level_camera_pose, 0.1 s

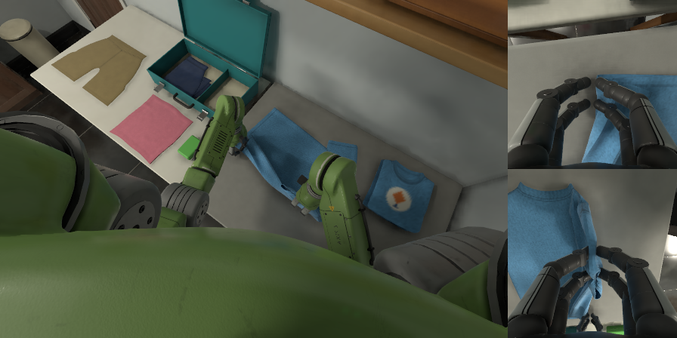R 160 643 135, 1 100 -1, -69 0 -72, 0, tips 19 -3 147, 18 12 147, -18 13 147, -18 -4 147. L -71 762 380, 0 100 0, 69 0 72, 4, tips 18 10 147, 18 -10 147, -18 -10 147, -18 10 147. Base. Camera 1565, 0 94 35, 100 0 0
R540661284501600499431500428000t500500500i500500500m500500500r500500500 L482691345500600500569500572004t500500500i500500500m500500500r500500500 B500500500

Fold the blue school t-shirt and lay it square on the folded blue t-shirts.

R539661283t500526483i500461475m500461476r500535475 L482689345500600500569500572007t500502500i500497500m500497500r500503500
